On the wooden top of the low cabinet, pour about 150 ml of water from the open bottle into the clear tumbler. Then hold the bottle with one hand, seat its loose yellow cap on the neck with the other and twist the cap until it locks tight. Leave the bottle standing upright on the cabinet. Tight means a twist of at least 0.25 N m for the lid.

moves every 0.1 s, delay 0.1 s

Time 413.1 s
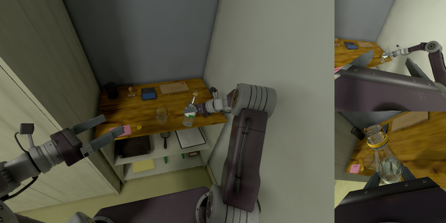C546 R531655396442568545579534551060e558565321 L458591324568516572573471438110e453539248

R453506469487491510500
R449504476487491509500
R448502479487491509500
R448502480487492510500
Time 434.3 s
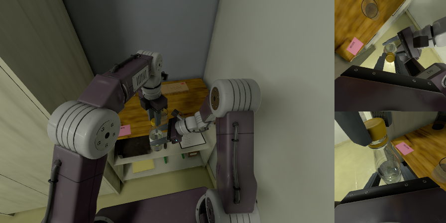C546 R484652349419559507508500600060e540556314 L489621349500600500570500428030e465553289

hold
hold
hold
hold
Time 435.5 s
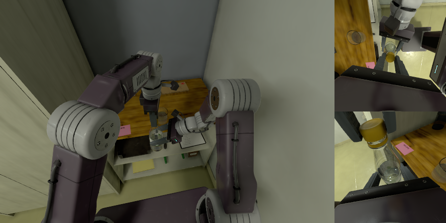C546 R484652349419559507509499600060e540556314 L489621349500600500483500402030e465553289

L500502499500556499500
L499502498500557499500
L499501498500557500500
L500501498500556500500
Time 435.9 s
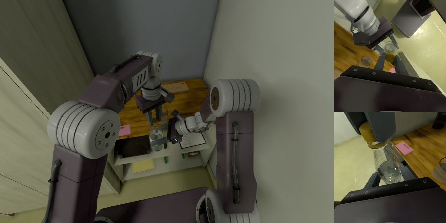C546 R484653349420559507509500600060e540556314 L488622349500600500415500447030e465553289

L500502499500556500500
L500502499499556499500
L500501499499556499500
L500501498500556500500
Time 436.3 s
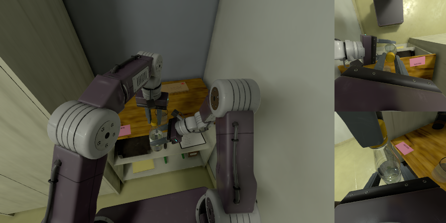C546 R484653349419559507509500600060e540556314 L488622349500600500404500527030e465553290

L500501498500557500500
L500501498499557499500
L500501498499556499500
L500501498500556499500
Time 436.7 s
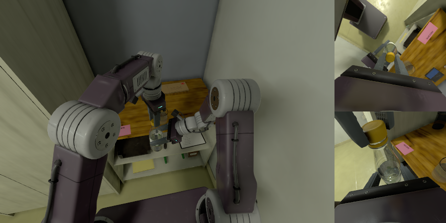C546 R484652349419559507509500600060e540556314 L488622349500600500456500590030e465553290

L500500498500556500500
L500500498499556500500
L500500498499552500500
L500500498500545499500
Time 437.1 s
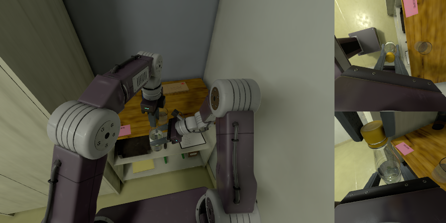C546 R484652349419558507509500600060e540556314 L489622349500600500537500593030e466553289

L500499498500536500500
L499499498499528500500
L500500498499518500500
L499500498500509500500
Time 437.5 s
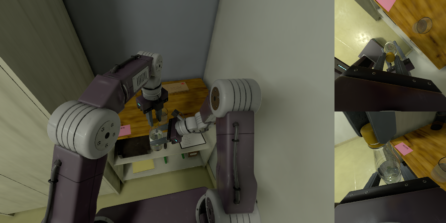C546 R484652350419559509510499599060e540556313 L489622349500600500579500561031e465553290

hold
hold
hold
L500499499500501500518
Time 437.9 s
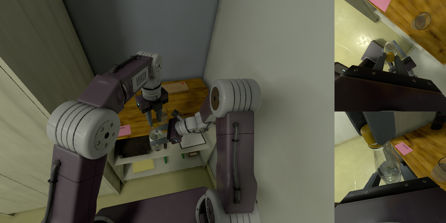C546 R484652349420559509510499599060e540556313 L489622349500600500583500556031e465553289

hold
hold
hold
L499492499500501500500
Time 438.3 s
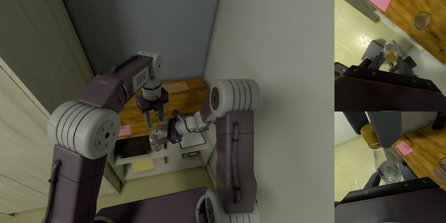C546 R484652349419558507508500600060e540556314 L489622349500600500583500555049e465553289

L499479499
L492473501504500498500
L480476505510500496500
R496499505 L470481508514500495500
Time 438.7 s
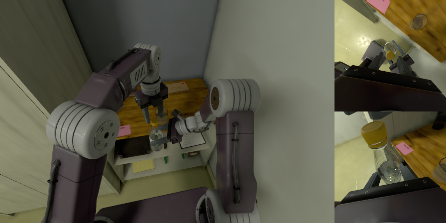C546 R484652349419558507509500600060e540556314 L487615349501600502584498554049e464552288

R490499517 L467485509516500494500
R485499529 L467487510516500494500
R482500538 L468488511516500494500
R481500543 L470489510515500495500
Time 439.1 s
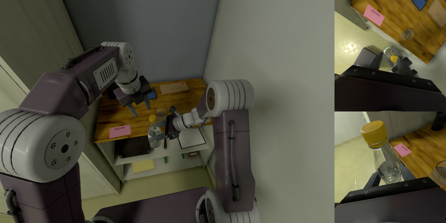C546 R481652357419559506508500600060e538559317 L475608354510597524583479552049e455544275

R479499545 L474489507513499496500
R479499545 L479491505511499496500
R479499545 L484493504508500497500
R480500544501500500500 L490495502505500498500
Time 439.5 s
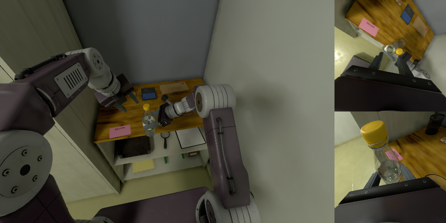C546 R472653375419559506507501600060e534569325 L463604358517589542580463546049e451541265

R481502542 L496497501
R486508532501501501500 L499499499501500500500
R492517517
R497520506 L501499498
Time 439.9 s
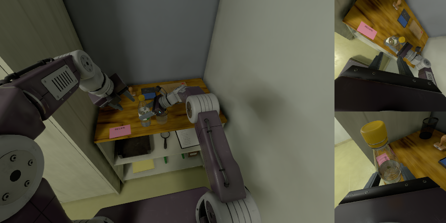C546 R464655392420559505506501600060e530585333 L461603359519587546580459544049e450540263

R499517501
R500511499
hold
R501500499
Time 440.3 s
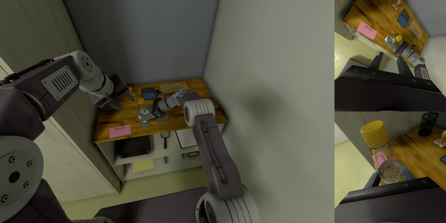C546 R463663394419559506507500600060e529592335 L461603358519587546580459544049e450540263

hold
hold
R500500499500500500540
R500500499500500500540
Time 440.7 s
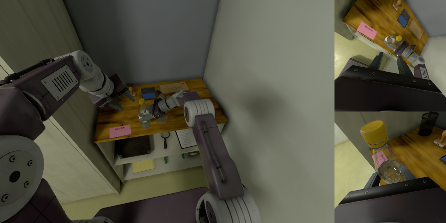C546 R463663394419559506508500600060e529592335 L461603359519587546580459544049e450540263

R500500499500500500540
R500500499500500500540
R500500499500500500540
R500500499500500500540
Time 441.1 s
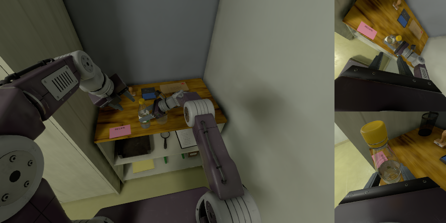C546 R463663394419559506508500600067e529592335 L461603359519587546580459544049e450540263

R500499499500500500512
hold
hold
hold
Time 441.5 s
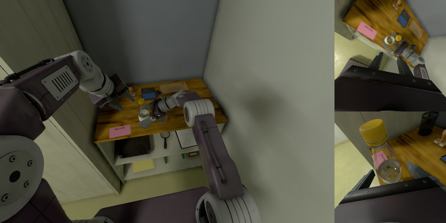C546 R463663394419559506508500600110e529592335 L461603359519587546580459544049e450540263

R507494499
R518486498
R528479497
R535474496
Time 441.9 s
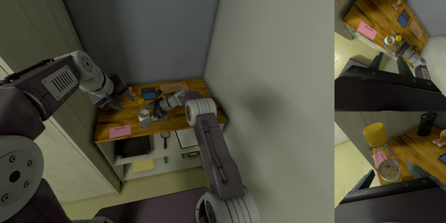C546 R467661394419559506508500600110e531589335 L461603359519587546580459544049e450540263

R536473496
R533475496
R527480497
R521484497
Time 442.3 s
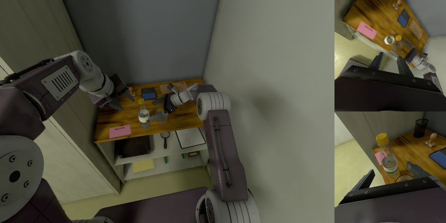C546 R481650393419558507508500600110e539580332 L461603359519587546580459544049e450540263

R514489498
hold
R501498499
hold
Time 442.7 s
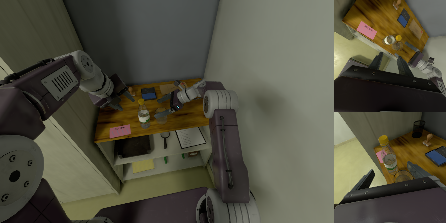C546 R488646393419558506508500600110e542578331 L461603359519587546580459544049e450540263

hold
hold
hold
hold
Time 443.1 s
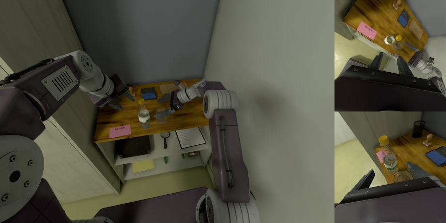C546 R488646392419559506508500600110e542578331 L461603359519587546580459544049e450540263

hold
hold
hold
hold
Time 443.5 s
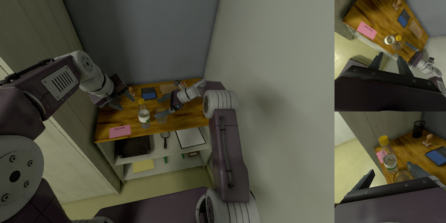C546 R488646392419559506508500600110e542578331 L461603359519587546580459544049e450540263

hold
hold
hold
hold
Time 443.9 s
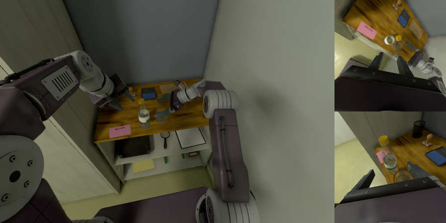C546 R488646392419559506508500600110e542578331 L461603359519587546580459544049e450540263

hold
hold
hold
hold
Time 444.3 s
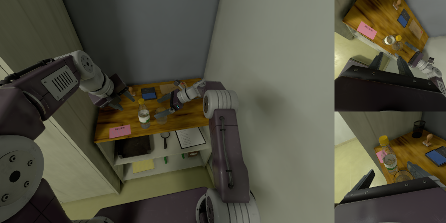C546 R488646392419559506508500600110e542578331 L461603359519587546580459544049e450540263

done
